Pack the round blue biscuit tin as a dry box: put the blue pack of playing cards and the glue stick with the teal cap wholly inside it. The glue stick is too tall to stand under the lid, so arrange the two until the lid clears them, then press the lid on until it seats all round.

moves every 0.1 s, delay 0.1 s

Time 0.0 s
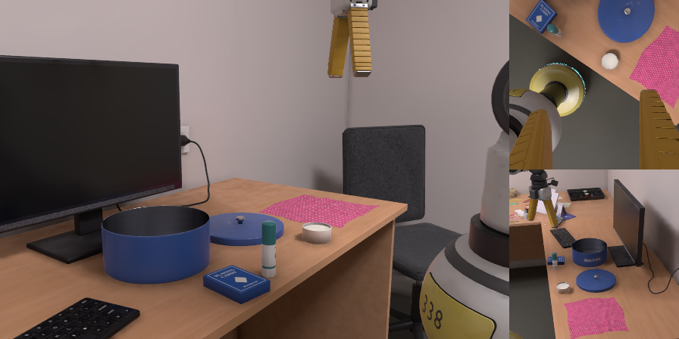C511 R542497470500600500484500599111e600411377

hold
R500503500
R500510500e500509500
R500518500e500518500
R500521500e500524499
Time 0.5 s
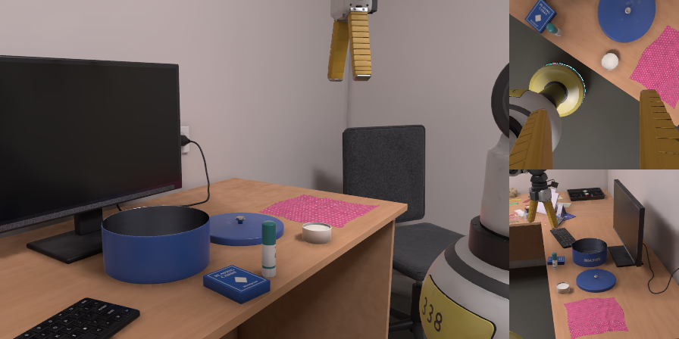C511 R542502470500600500484500599111e600414378

R500518500e500521499
R500512500e500514500
hold
hold
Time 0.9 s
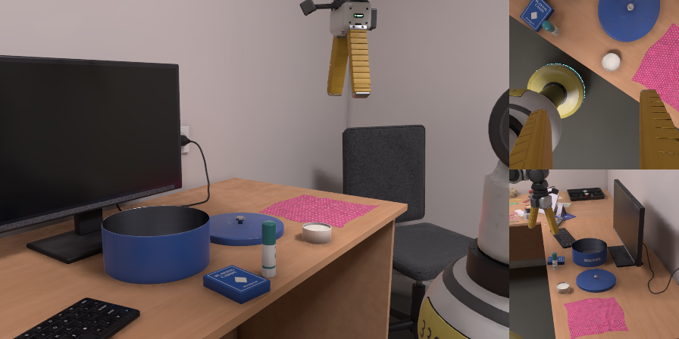C511 R542506470500600500484500599111e600420377

hold
hold
hold
R498503498500499500500
R495507495500498500500
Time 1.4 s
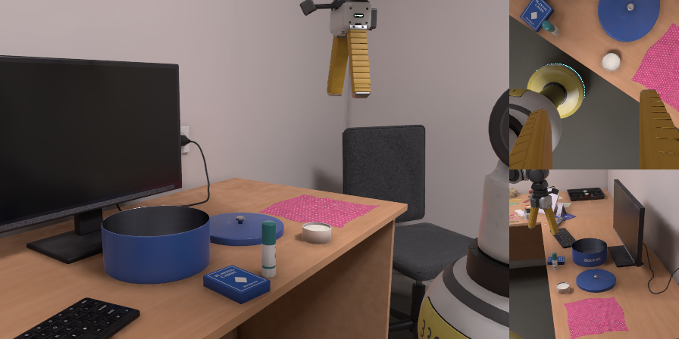C511 R542507470500600500483500599111e600420378

R490514491500496500500
R484520487500495500500
R479526482500493500500
R475532478500491500500
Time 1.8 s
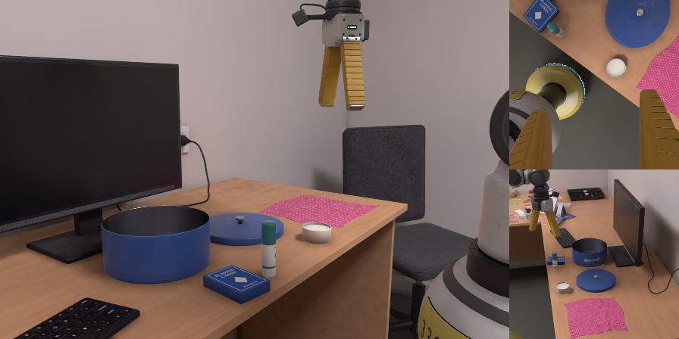C511 R536515464500600500476500597111e600420379

R472535476500490500500
R471537476499490501497
R470538475499489501500
R471537475499490501500
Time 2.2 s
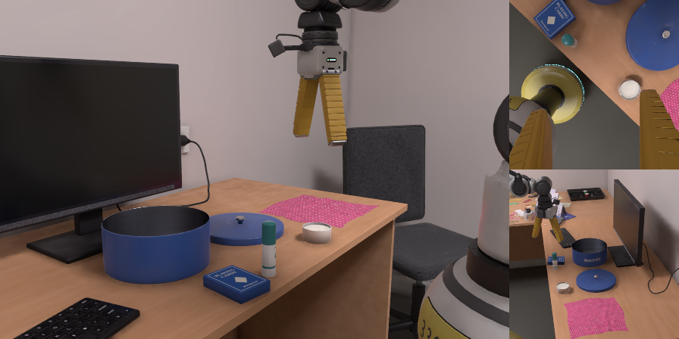C511 R524530454501600501462500592109e595419386

R470537474499490501500
R470537475499490501500
R470537475499489500500
R470538474499489500500
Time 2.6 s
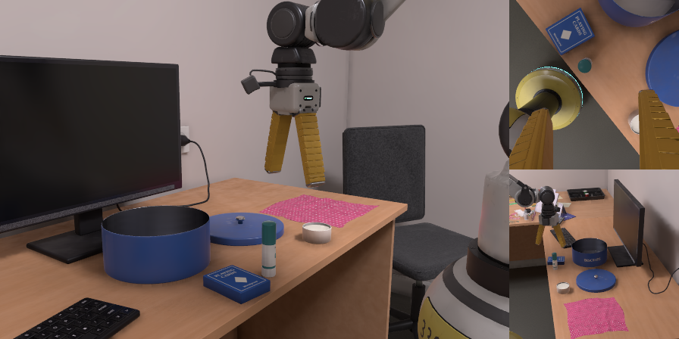C511 R512546443501600501449500586108e583420395

R470538475499489501500
R470538475499490501500
R470536475499490501500
R472534476499490500500
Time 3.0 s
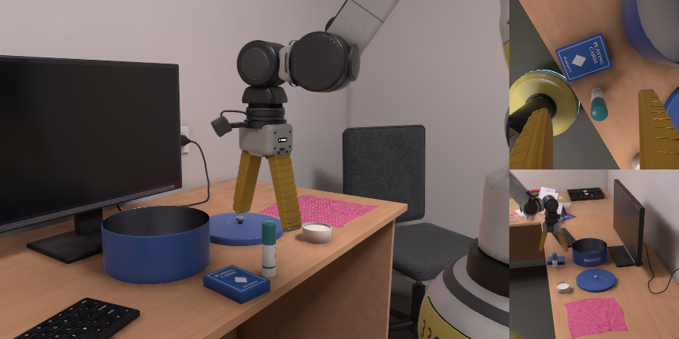C511 R500562433500600501436500577108e565424402

R477529480499492500500
R482523485499494500500
R488515490499496501500
R493509494499497501500
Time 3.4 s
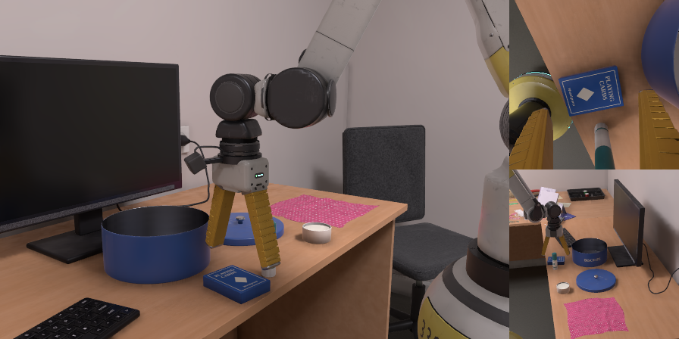C511 R492572426500600500429500571108e552429404

R496504497
hold
R500500500500500500500
hold
R500501500
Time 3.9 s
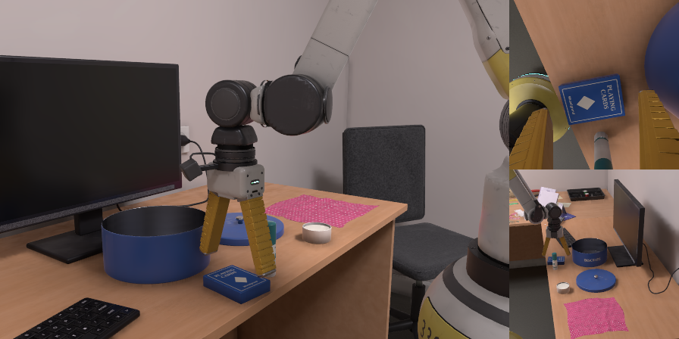C511 R491573425500600500428500570108e551430404

R500504500
R500508500
R500514499
R501518499
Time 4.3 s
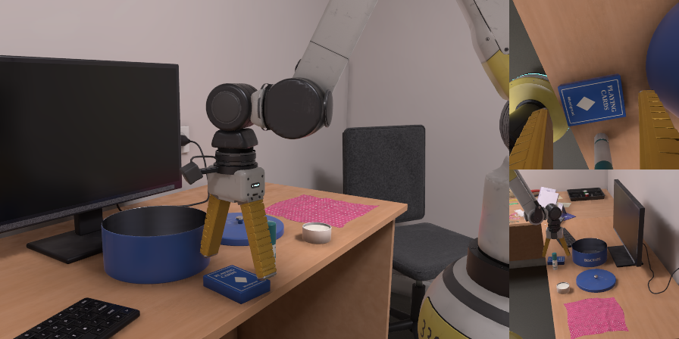C511 R491575425500600500428500570108e548432405

R501516500
R501511500
R501506500
hold
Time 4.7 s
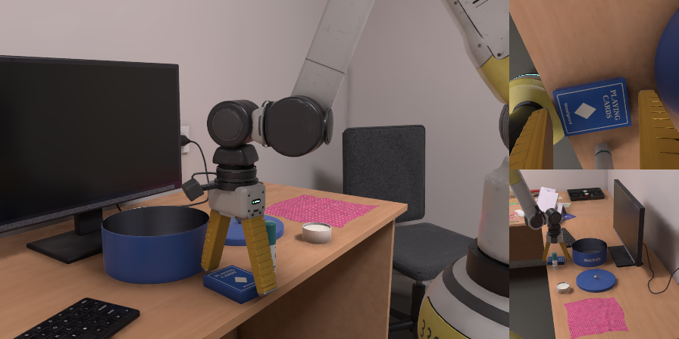C511 R492581425500600500428500570108e543435407

hold
R500499500500500500478
hold
hold
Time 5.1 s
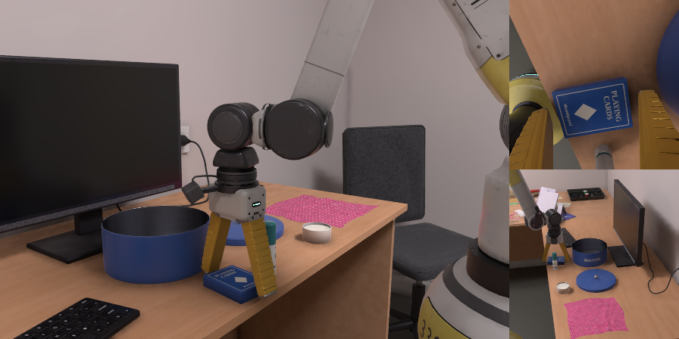C511 R492581425500600500428500570108e543435407

hold
hold
hold
R500500500500500500494
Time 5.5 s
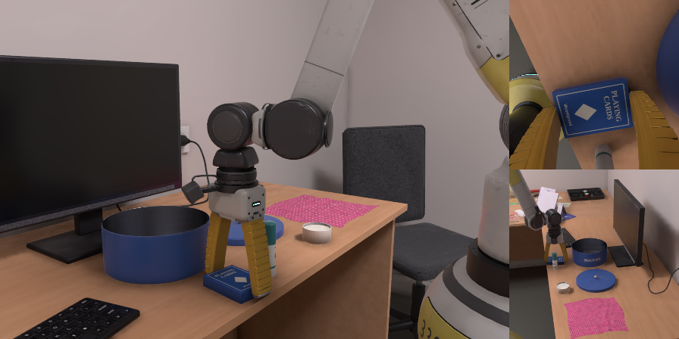C511 R492581425500600500428500570089e543435407

hold
hold
R500496500
R500490500
